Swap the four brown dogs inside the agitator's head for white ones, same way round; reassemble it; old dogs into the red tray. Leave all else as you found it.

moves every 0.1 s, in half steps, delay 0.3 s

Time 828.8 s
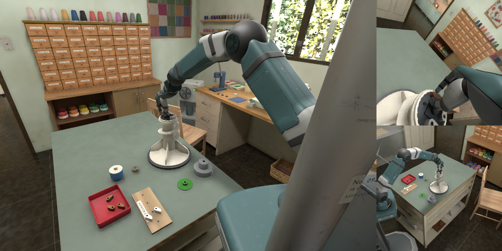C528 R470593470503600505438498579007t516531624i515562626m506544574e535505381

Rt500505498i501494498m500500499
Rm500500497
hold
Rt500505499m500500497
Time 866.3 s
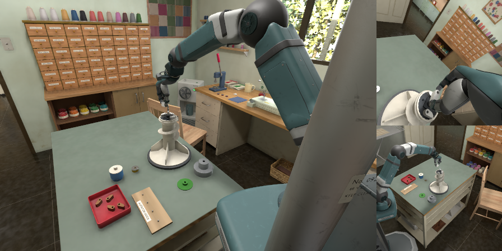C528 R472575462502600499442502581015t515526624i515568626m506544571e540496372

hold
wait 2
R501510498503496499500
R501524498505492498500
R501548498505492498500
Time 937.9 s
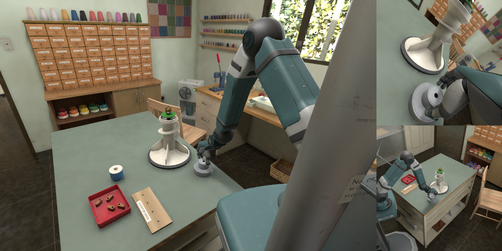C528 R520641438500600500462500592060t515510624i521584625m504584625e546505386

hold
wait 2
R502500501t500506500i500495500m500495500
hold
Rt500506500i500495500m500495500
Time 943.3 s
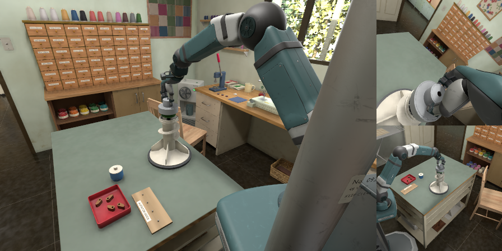C528 R477579468500600500446500584043t515517625i521575625m504575625e540498375

R499520497
R500512500
hold
hold
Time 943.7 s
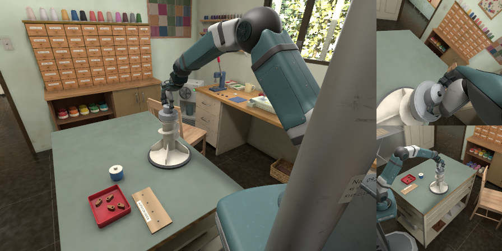C528 R477585468500600500446500584043t515517625i521575625m504575625e539499377

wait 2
Rt500507499i500496499m500498499
Rt501500500i500499500m500499500
Rt500498500i500502500m500502500
Rt500496500i500504500m500504500
Rt500491500i500511500m500512500
Rt500488500i500512500m500513500
Rt500492500i500508500m500509500
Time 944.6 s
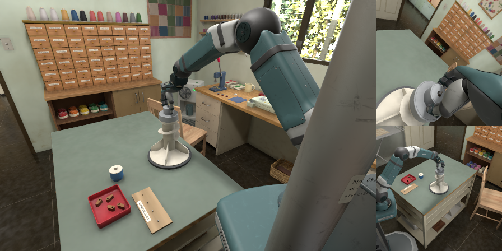C528 R477586468500600500446500584047t515515625i521577625m504576625e539500377

Rt500497500
hold
hold
R500494500
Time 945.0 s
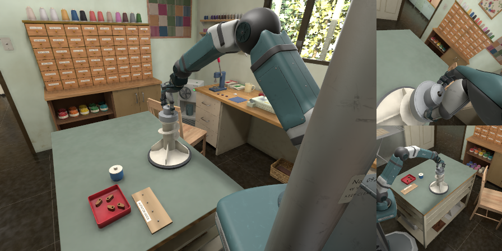C528 R477586468500600500446500584069t515504625i521589625m504589625e539500377

R500482500
R500468500
R500456500
R497454496
R493458492500498500500
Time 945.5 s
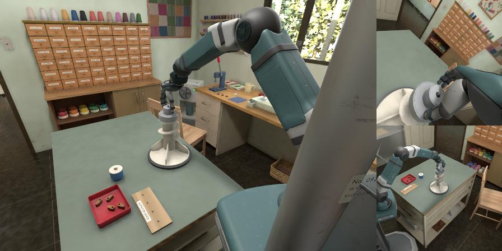C528 R477583468500600500446500584069t515505625i521589625m504589625e540499376

R481478484500496500500
R466508473500492500500
R446544459500488500500
R429568445500484500500
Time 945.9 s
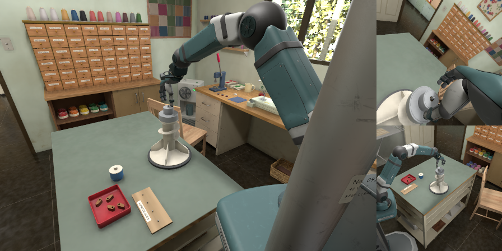C528 R475575466500600500445500584069t515505625i521589625m504589625e540497374

R416580434500482500500
R411586430500482500500
R408588428500482500500
R407590425500480500500
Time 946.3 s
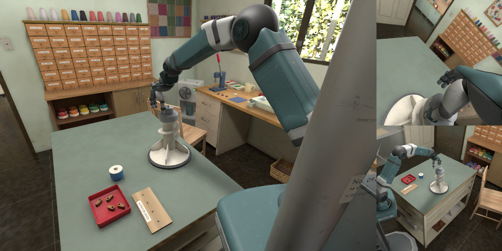C528 R462587456500600500437500577069t515505625i521589625m504589625e534500373

R405588425500480500500
R407588425501482503500
R405588425501482503500
R407588425500482500500
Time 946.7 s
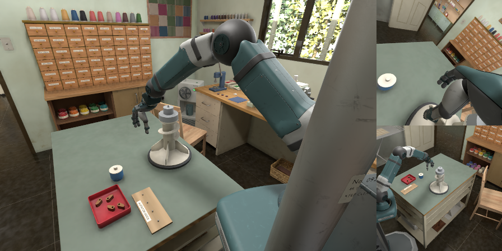C528 R443605442501600500427501568069t515505625i521589625m504589625e522508373

R417586432500484500500
R436584448500488500500
R461572466501492503500
R483552485
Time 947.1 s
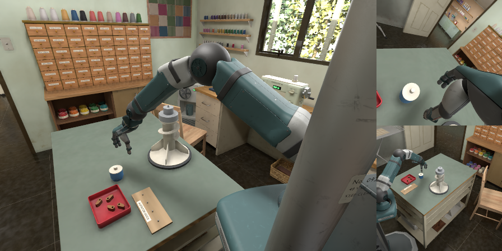C528 R425623427501600500419501558069t515505625i521589625m504589625e510521371

R495530496
R499514497500500500500
hold
hold
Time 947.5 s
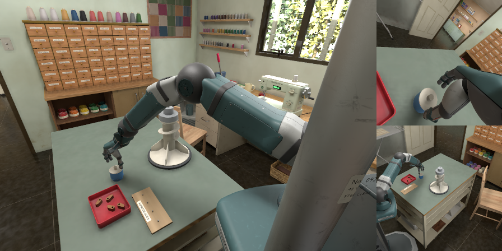C528 R420635423500600500417500555069t515505625i521589625m504589625e505529371

R500498500
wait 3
R502512501
R502526501
R500542500
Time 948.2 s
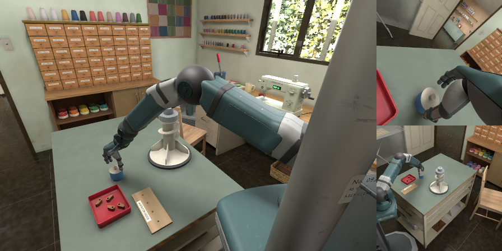C528 R419635423500600500416500555069t515505625i521589625m504589625e505530371

R500550500
R500544500
R502530501
R500514500
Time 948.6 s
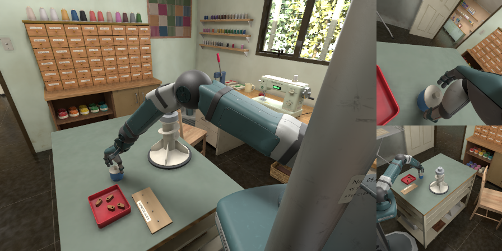C528 R420643423500600500416500555069t515505625i521589625m504589625e503535372

hold
hold
hold
hold
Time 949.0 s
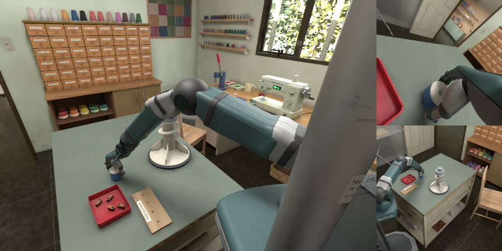C528 R419647423500600500416500555069t515505625i521589625m504589625e502538373

Rt500504500i500495500m501495500
hold
Ri500495500m500495500
Rt500504500i500495500m500495500
Ri500495500m500495500
Rt500503500i500495500m500495500
Rt500504500i500495500m500495500
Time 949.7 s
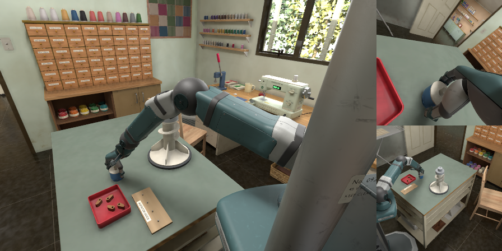C528 R419647423500600500416500555060t515508625i521583625m504584625e502538373

Rt500499500i500501500m500495500
Rt500505500i500497500m500499500
Rt500513499i500493499m500498499
Rt501519498i500489499m500496499
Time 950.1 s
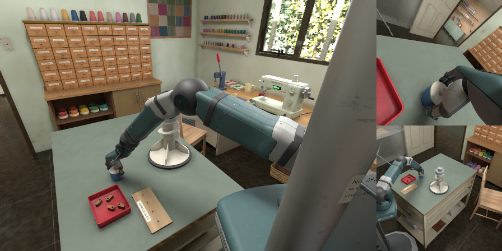C528 R419647423500600500416500555054t515509625i521579626m504578626e502538373

hold
Rt501518497i499487498m500492498
hold
R500496500
R500486500t501518498
R500470500
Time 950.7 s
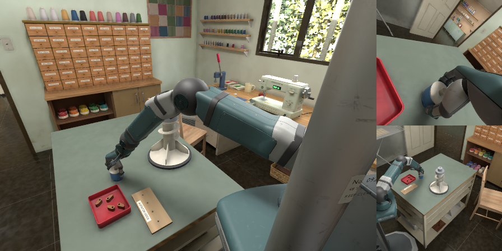C528 R419647423500600500416500555051t515512624i521578626m504578625e502538373

R500456500
R506438505
R515418511500502500500
R531400523500506500500
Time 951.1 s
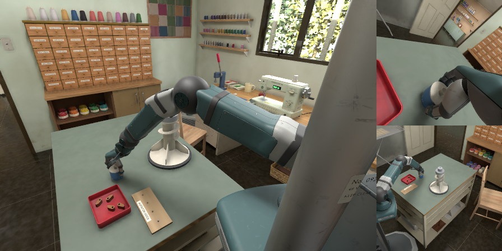C528 R419643423500600500416500555051t515512624i521578625m504577625e503534372

R548392538500510500500
R563390549498514499500
R568394554498514499500
R569396555500514500500
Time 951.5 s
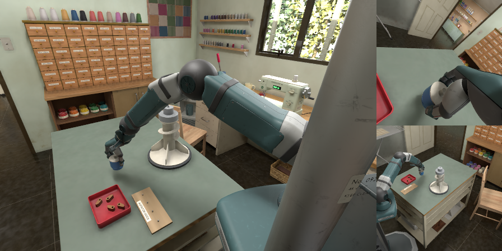C528 R424626426500600501418499557051t515512624i521578625m504577625e510520371

R571396555500514500500
R571396555499514497500
R572396558499514497500
R572396558500514500500
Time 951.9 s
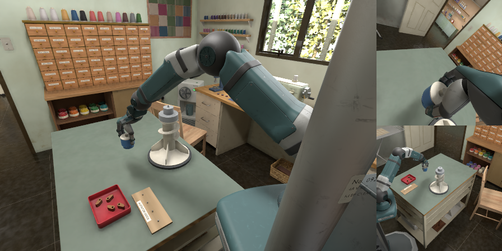C528 R437604437499600500424499565051t515512624i521578625m504577625e522507371

R576398560500516500500
R582408565500518500500
R588424572500518500500
R589448570500518500500
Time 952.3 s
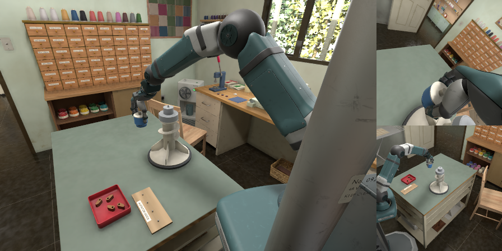C528 R451583448500600500431500573051t515512624i521578625m504577625e532498369

R582474565500516500500
R565490550500514500500
R546500535
R526500521501504498500
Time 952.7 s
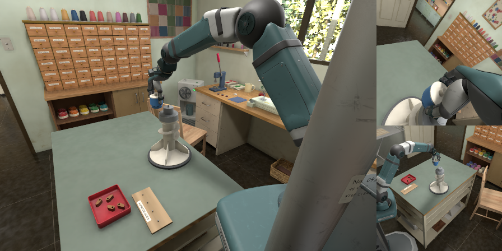C528 R468569461500600500441500581051t515512624i521577625m504577625e540495371

R511500510
R505500504500502500500
hold
hold
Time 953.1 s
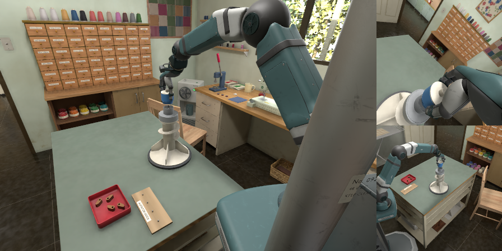C528 R476569468500600500446500584051t515512624i521578625m504577625e542496373

hold
hold
hold
R500506500
R497514501
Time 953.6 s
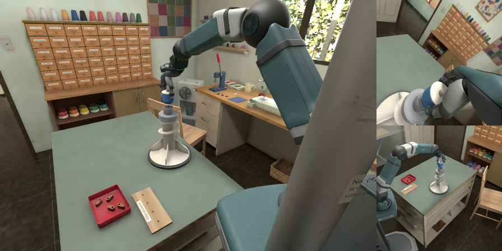C528 R477569468500600500446500584051t515512624i521578625m504577625e542496373

R496520500
R496522498
R499520497
R500514500
R500508500
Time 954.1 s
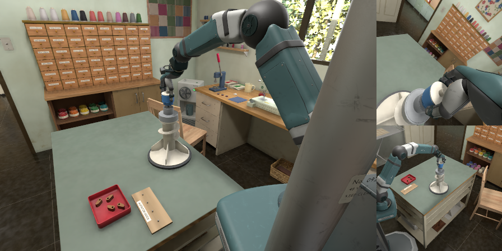C528 R476572468500600500446500584051t515512624i521578625m504577625e541497374

hold
hold
hold
hold
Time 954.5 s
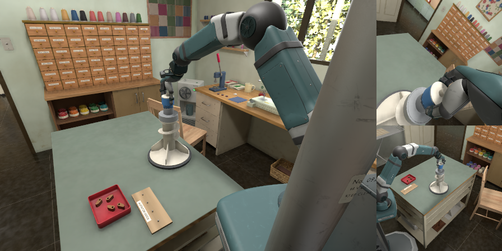C528 R476574468500600500446500584051t515512624i521577625m504577625e541497374

Rt501510499i500494499m501497499
Rt500499500i500499500m500499500
Rt500498500i500502500m500502500
Rt500496500i500504500m500504500
Rt500494500i500509500m500509500
Rt501496500m500508500
Rt500499500i500504500m500505500
R502500501t500502500
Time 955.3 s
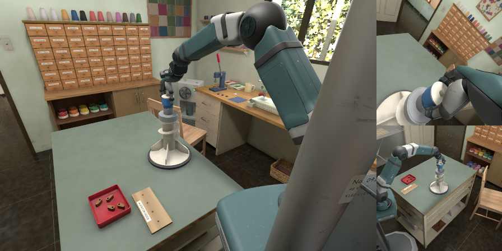C528 R476574468500600500446500584060t515507624i521582625m504582625e541497374

R502494501t500502500
R502488501
R502474501
R503460499
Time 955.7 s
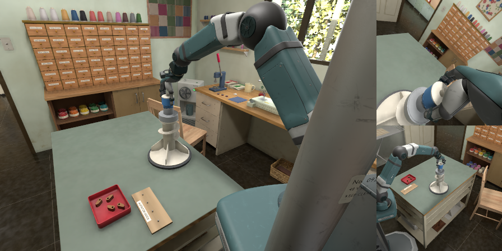C528 R476574468500600500446500584065t515507624i521587625m504587625e541497374

R503458499
R503466499
R502480501
R500492500
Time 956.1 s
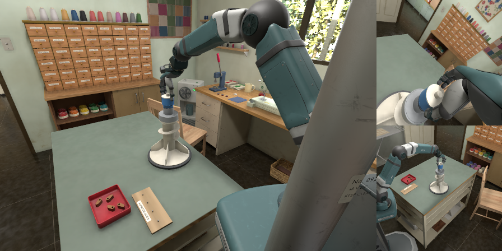C528 R476567468500600500446500584065t515507624i521587625m504587625e542496373

hold
hold
hold
Rt500506500i500494500m500494500
Rt500512500i500488500m500488500
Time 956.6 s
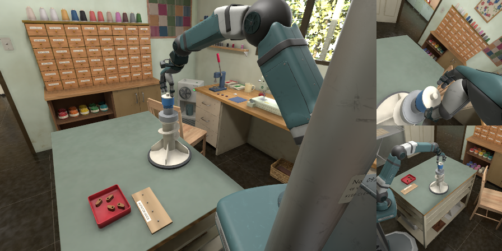C528 R477565468500600500446500584065t515507624i521587625m504587625e542495372

Rt500512500i500488500m500488500
Rt500511500i500488500m500488500
Rt500510500i500495500m500493500
Ri500495500m500495500
Rt500503500i500496500m500496500
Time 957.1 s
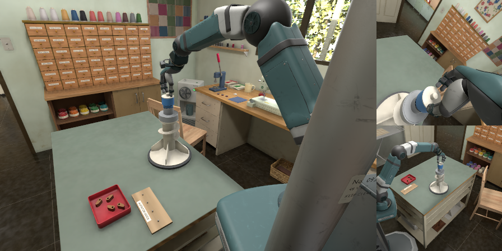C528 R477565468500600500446500584040t515519624i521573625m504574625e542495372

Rt500502500m500498500
Rt501514496i500490497m501494498
Rt500506499i500496499m500498500
Rt500498500i500502500m500500501
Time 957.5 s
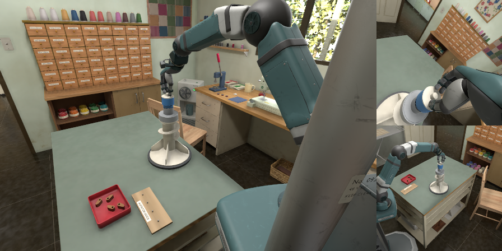C528 R477565468500600500446500584027t515526624i521568625m504568625e542495372

R500508500m500502501
R500516500t500495501
R500524500
R501526498
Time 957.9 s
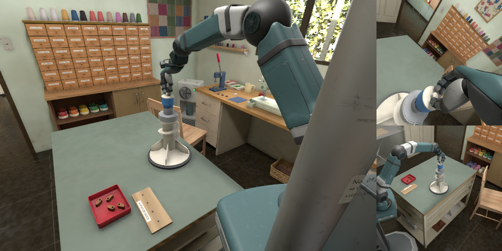C528 R477565468500600500446500584023t515529624i521566625m504566625e542495373

R500534500i500500501
R500540500t500499501
R501542503m500501501
hold
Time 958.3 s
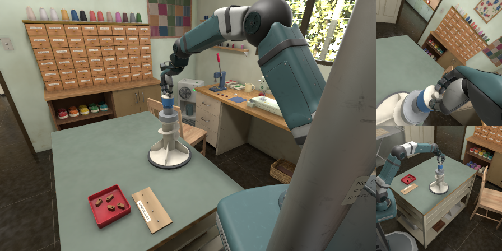C528 R476567468499600501446498584025t515527624i521567625m504566625e542495373

R499542502t501498501
Rt501497501
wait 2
R499520502t502483501i500513500m500513500
R499502502t502471500i500525499m500521499
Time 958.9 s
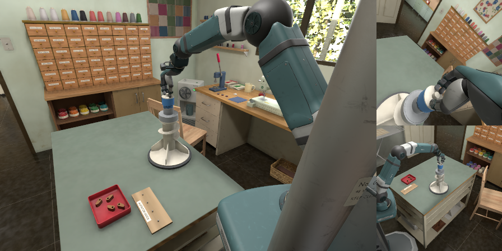C528 R476567468499600501447498585024t514528624i521567626m504567625e542496373

R499496502t503467499i500528498m500523499
R502492501t501480499i500516499m500521499
R504490500t499499500i500501500m500505500
R504494502t498507501i500495501m500497501
Rt499508501i500495501
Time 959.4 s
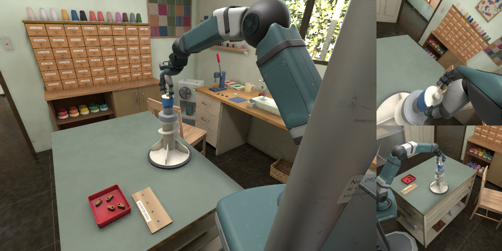C528 R476567468500600500446500584075t517500624i521592624m504588625e542496373

R500498500
R500496500t500502500m500498500
Ri500499500m500499500
R500498500
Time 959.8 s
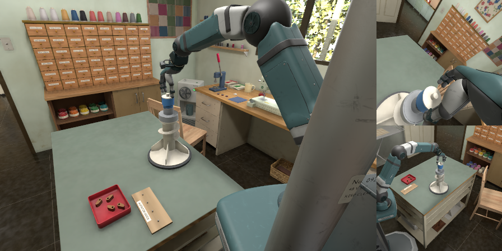C528 R477565468500600500446500584069t515505625i521589625m504589625e542495372

hold
R500508500
R500520500
R500534500
